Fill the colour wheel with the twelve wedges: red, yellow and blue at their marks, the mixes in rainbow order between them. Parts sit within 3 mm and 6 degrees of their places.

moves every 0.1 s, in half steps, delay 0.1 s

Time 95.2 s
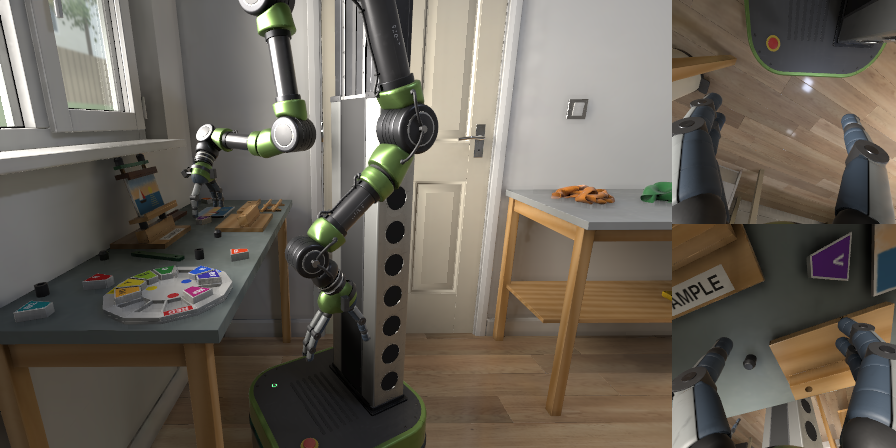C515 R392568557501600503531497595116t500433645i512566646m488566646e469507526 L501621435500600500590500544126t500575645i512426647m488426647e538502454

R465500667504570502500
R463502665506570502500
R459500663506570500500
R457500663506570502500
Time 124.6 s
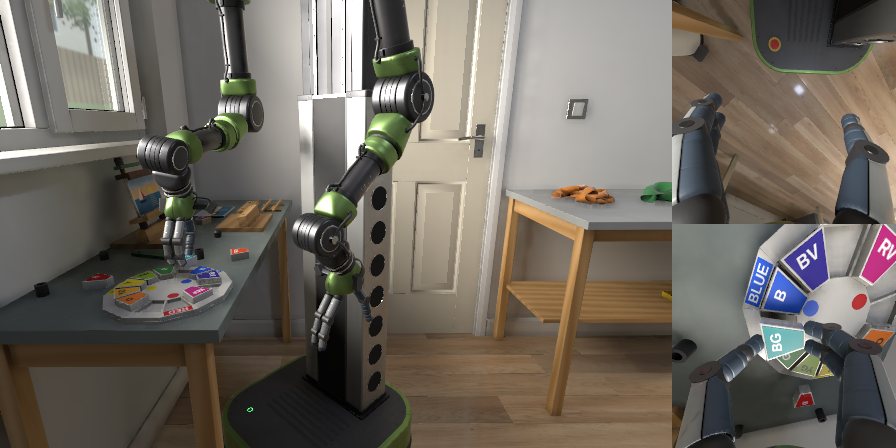C515 R413572449498599486500486401042t500471645i512530647m488529646e435493520 L505605426500600500574500567126t500575645i512426647m488426647e536487455

hold
R502504500502500500500
R502510500506498500500
R500516500508498498500
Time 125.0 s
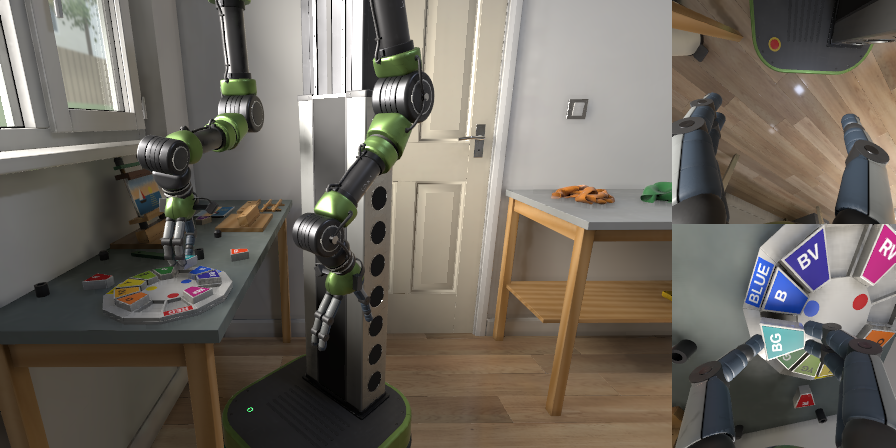C515 R413572449498599486500486401042t500471645i512530647m488529646e435493520 L505605426500600500574500567126t500575645i512426647m488426647e536487455

R500520500510498498500
R500522498508500498500
R500522500506500498500
R500518500
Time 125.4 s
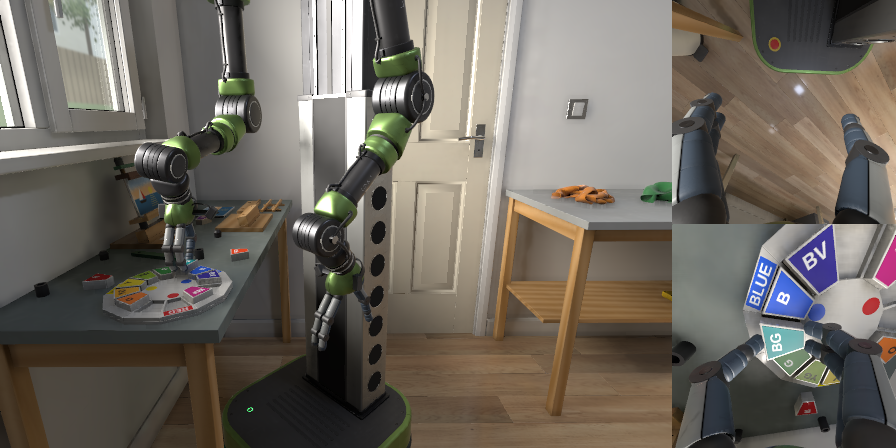C515 R413575449499600491501491400042t500471645i512530647m488529646e434493516 L505605426500600500574500567126t500575645i512426647m488426647e536487455

R500512500
R500508502
hold
hold
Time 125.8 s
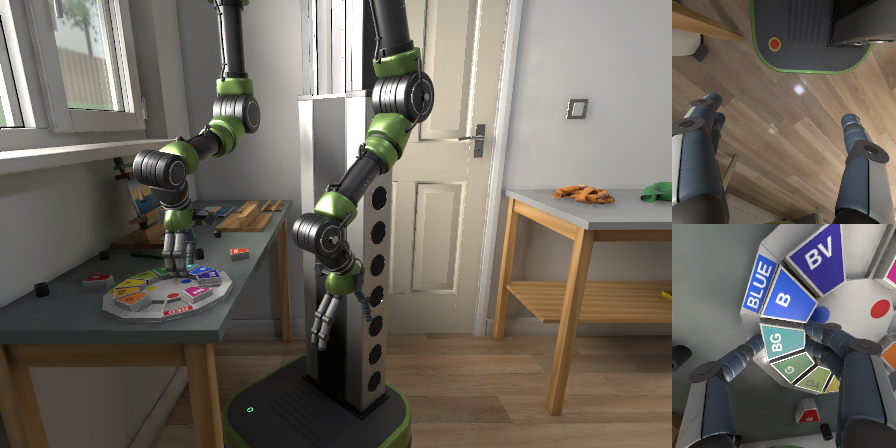C515 R413578449500600493501493400042t500471645i512530647m488530646e433493514 L505605426500600500574500567126t500575645i512426647m488426647e536487455

hold
hold
Ri500492498
hold
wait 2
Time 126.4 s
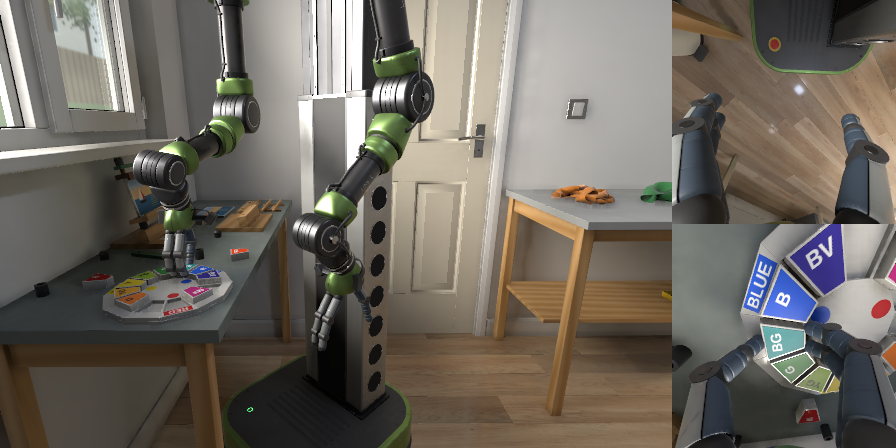C515 R413578449500600493501493400042t500471645i512530647m488530646e433493514 L505605426500600500574500567126t500575645i512426647m488426647e536487455

hold
hold
hold
hold
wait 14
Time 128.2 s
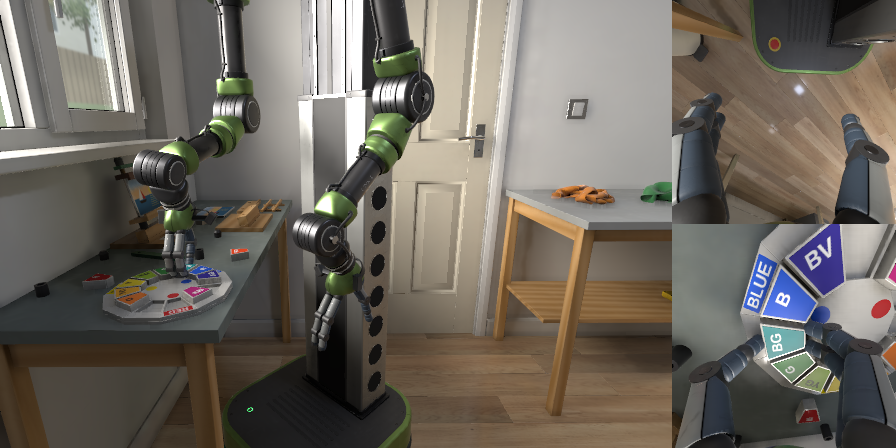C515 R413578449500600493501493400042t500471645i512530646m488530646e433493514 L505605426500600500574500567126t500575645i512426647m488426647e536487455

Rt500504499i500496499m500496499
Rt500499500i500499500m500499500
R502500502494500502500t500498500i500501500m500501500
R502492504488500504500t500497500i500503500m500503500
R500476510482502505500t500496500i500504500m500504500
R495456520482504505500t500491500i500508500m500508500
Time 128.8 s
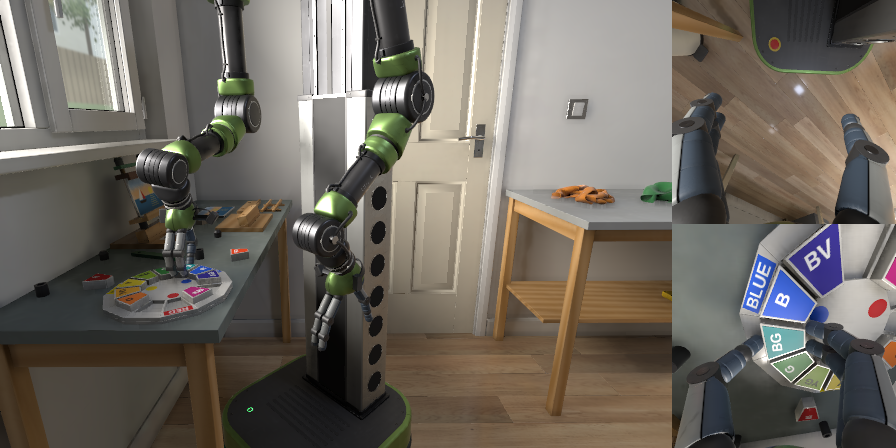C515 R413578449499599489501489401047t500468645i512532647m488532647e434493516 L505605426500600500574500567126t500575645i512426647m488426647e536487455

R480436557482512507500t500489501i500509500m500509500
R465426593484522508500
R454428621488538508500
R450434630494548510500m500502500
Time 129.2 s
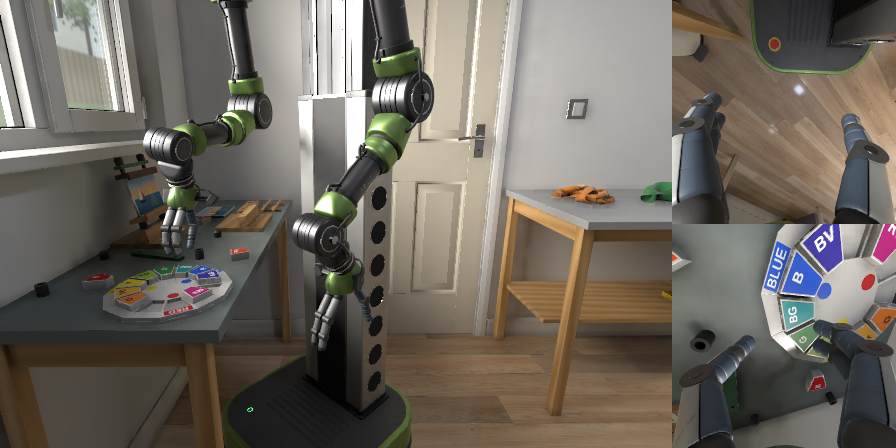C515 R409567459494598479493479402066t500458646i512541647m488540647e439491530 L505605426500600500574500567126t500575645i512426647m488426647e536487455

R445450616500552508500
R441466592506546506500
R426484568512530500500
R412496559514514492500
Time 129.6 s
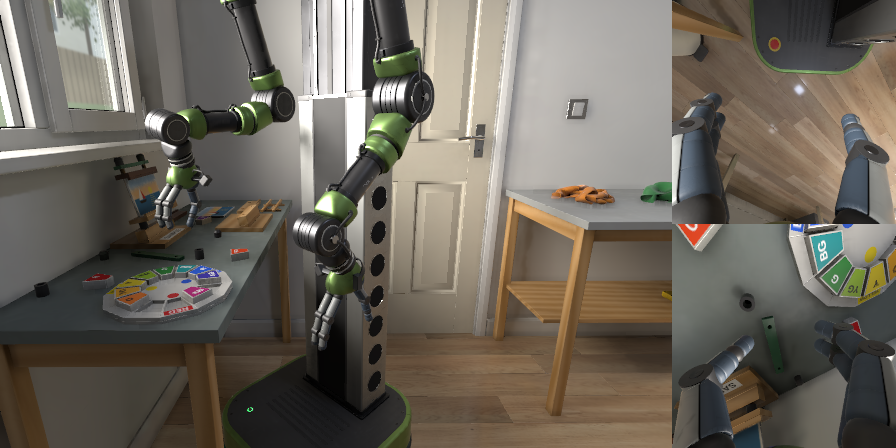C515 R400559477485597481469477408067t500457646i512541647m488541647e454486538 L505605426500600500574500568126t500575645i512426647m488426647e536487455

R402496567514502484500
R403490589509500480500
R428480622505512480500
R457476651501528482500
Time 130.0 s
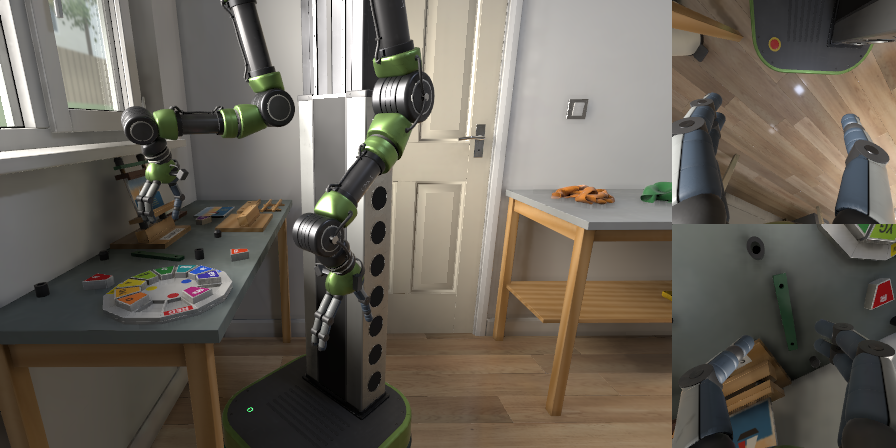C515 R383557491494599488462487408067t500457646i512541647m488542647e456489524 L505605426500600500574500567126t500575645i512426647m488426647e536487455

R495474672502544488500
R521478679504550494500
R533488677506536498500
R529496667508514500500
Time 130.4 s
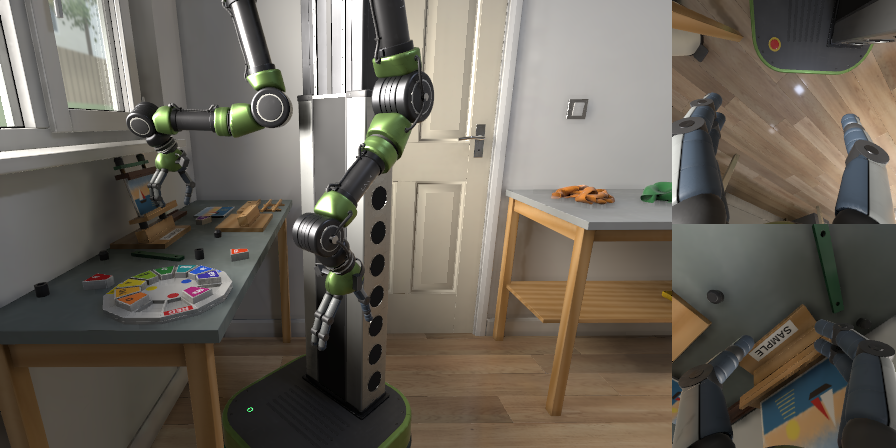C515 R382553520498599489441490420067t500457646i512541647m488542647e458490510 L505605426500600500574500567126t500575645i512426647m488426647e536487455

R513508660508482500500
R495518656510456500500
R479534661512438500500
R473548661512434502500
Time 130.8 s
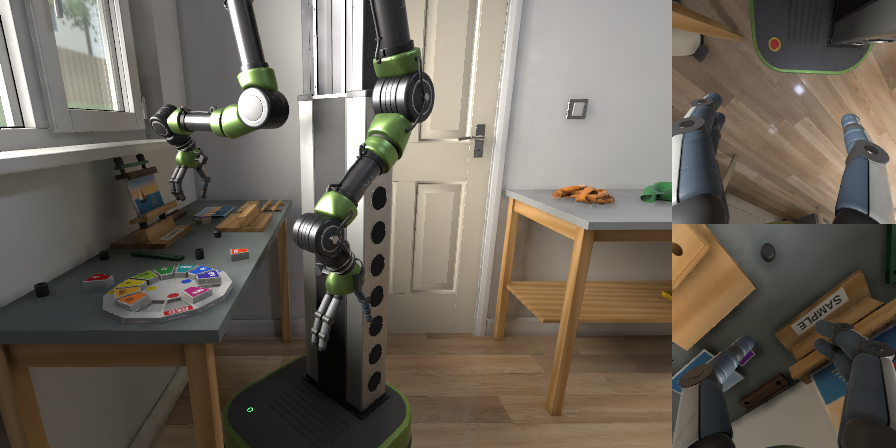C515 R384555547498600491450492414067t500457646i512541647m488542647e454490499 L505605426500600500574500567126t500575645i512426647m488426647e536487455

R476558645512446502500
R484564617510460502500
R492562574508476500500
R497558538
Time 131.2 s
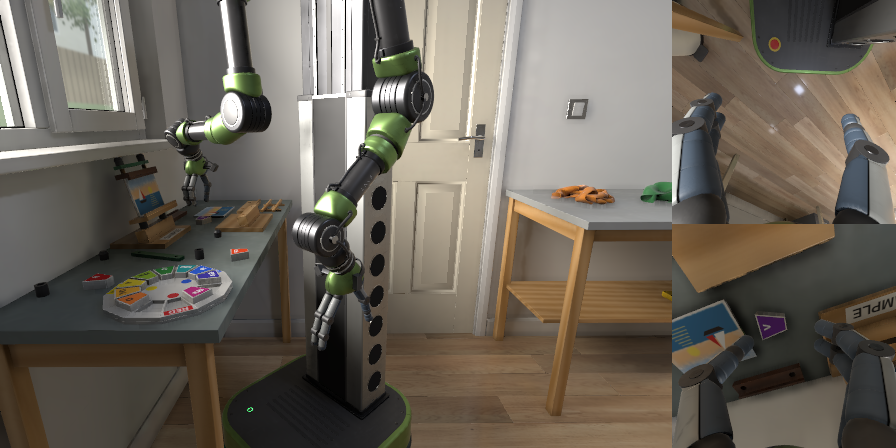C515 R380565570499600496478496402067t500457646i512541647m488542647e442492500 L505605426500600500574500567126t500575645i512426647m488426647e536487455

R498546514
R498534502
R498520500
hold
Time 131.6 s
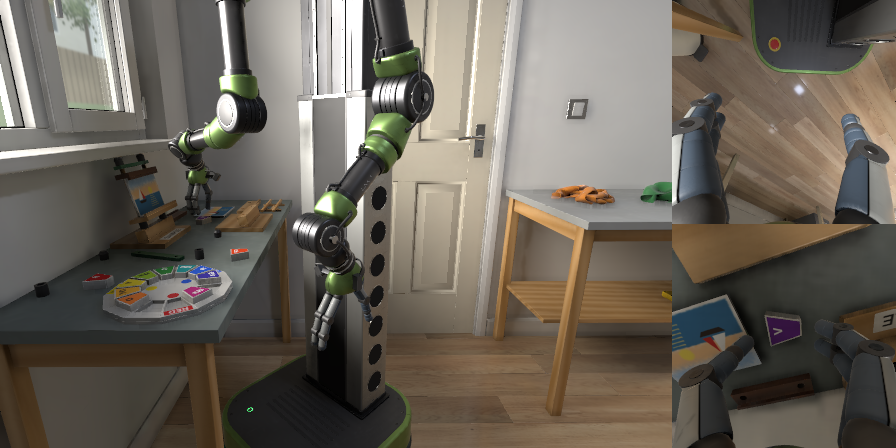C515 R380573573500600497482497402067t500457646i512541647m488542647e439493503 L505605426500600500574500567126t500575645i512426647m488426647e536487455

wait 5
R502498498
hold
hold
hold
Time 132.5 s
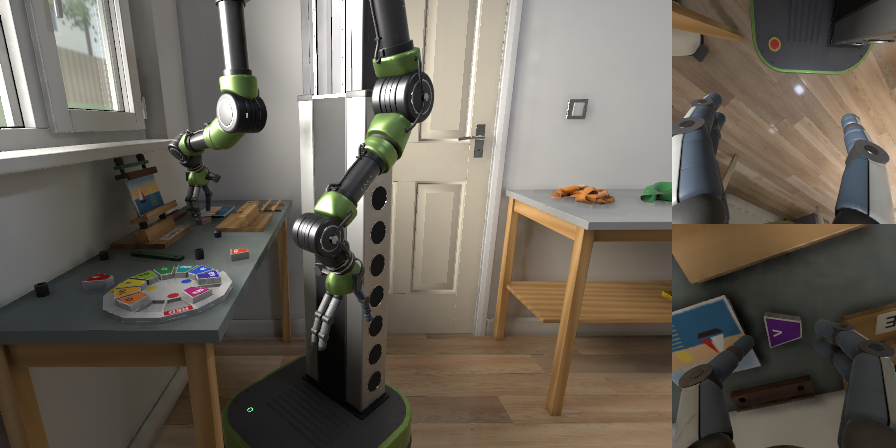C515 R380573573500600498482498402067t500457646i512541647m488542647e439493503 L505605426500600500574500567126t500575645i512426647m488426647e536487455

R500508498500498500500t500504500i500496500m500496500
R498518498i500495500m500495500
R498528498500496500500t500505500i500495500m500495500
R498532500t500505500i500495500m500495500
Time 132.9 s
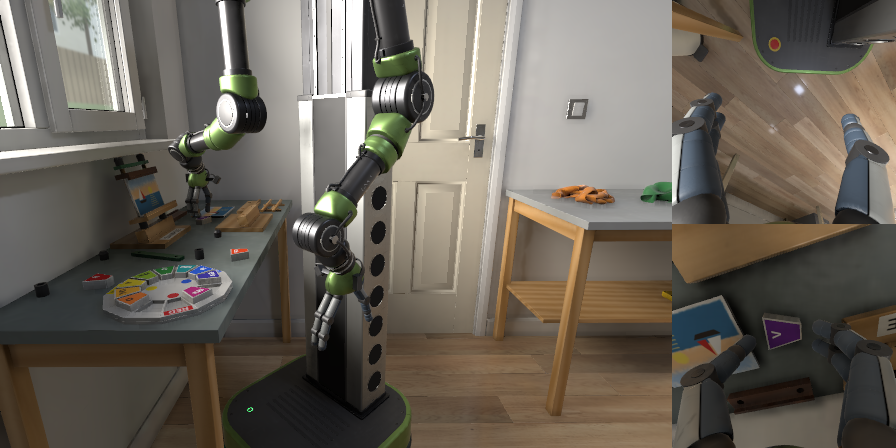C515 R380575573500600498483498402061t500460646i512538647m488538647e439493503 L505605426500600500574500567126t500575645i512426647m488426647e536487455

R500530500t500505500i500495500m500495500
R500522500t500505500i500495500m500495500
Rt500505500i500495500m500495500
R500504500t500506500i500495500m500495500
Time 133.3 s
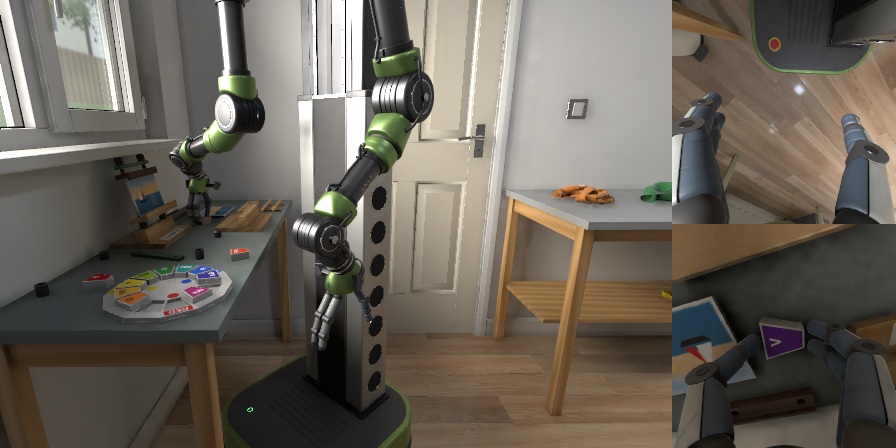C515 R379580573500600498484498401050t500466646i512533647m488533647e437493504 L505605426500600500574500567126t500575645i512426647m488426647e536487455

Rt500506500i500495500m500495500
Rt500506500i500495500m500495500
Rt500502499i500499500m500499500
Rt500506498i500496499m500496499
R502494498t500509497i500494498m500494498
